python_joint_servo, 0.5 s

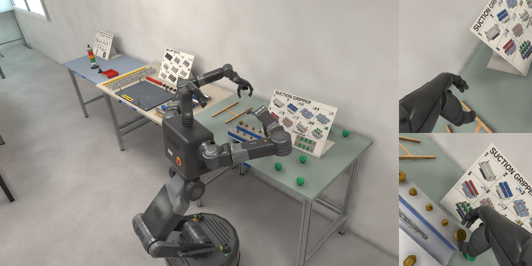R joints 108 37 -96 107 69 -66 57, 526 -77 952, 0 -1 -100, 94 34 0, 37, tips 11 21 124, 24 73 125, 6 73 125, -10 40 66, -21 39 60. L joints 108 48 -84 80 87 -70 14, 617 262 1044, 0 0 -100, -94 33 0, 53, tips 15 -13 124, 23 -81 125, 7 -81 125, -10 -40 66, -21 -39 59. Torso joints 224. Base. Camera -577 -1288 2066, 39 74 -55, 85 -52 -11
right.servo_j([1.885, 0.637, -1.674, 1.874, 1.203, -1.154, 0.994])
right.gripper.move(0.037)
right.move_thumb(0.011, 0.021, 0.124)
right.move_index(0.024, 0.073, 0.125)
right.move_middle(0.006, 0.073, 0.125)
right.move_ring(-0.010, 0.040, 0.066)
right.move_little(-0.021, 0.039, 0.060)
left.servo_j([1.893, 0.843, -1.461, 1.400, 1.516, -1.228, 0.244])
left.gripper.move(0.053)
left.move_thumb(0.015, -0.013, 0.124)
left.move_index(0.023, -0.081, 0.125)
left.move_middle(0.007, -0.081, 0.125)
left.move_ring(-0.010, -0.040, 0.066)
left.move_little(-0.021, -0.039, 0.059)
torso.move(0.224)
base.move(0.000, 0.000, 0.000)

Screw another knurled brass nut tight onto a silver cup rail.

right.servo_j([1.890, 0.573, -1.688, 1.810, 1.208, -1.139, 1.003])
right.gripper.move(0.029)
right.move_thumb(0.022, 0.028, 0.123)
right.move_index(0.024, 0.072, 0.125)
right.move_middle(0.006, 0.072, 0.125)
left.servo_j([1.893, 0.841, -1.461, 1.398, 1.516, -1.228, 0.244])
base.move(0.000, 0.000, 0.001)
